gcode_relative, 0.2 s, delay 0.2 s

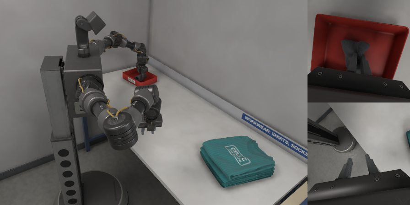R 330 -341 271, 1 34 -94, 100 -5 0, 39. L 503 693 64, 10 33 -94, 51 -83 -24, 11. Base. Camera 99 -1268 1046, 22 82 -53, 97 -23 6

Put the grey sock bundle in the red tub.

T2 G91 G1 X3.5 Y-5.0 Z-8.9 A-0.9 B-0.4 C-0.3 S6.6
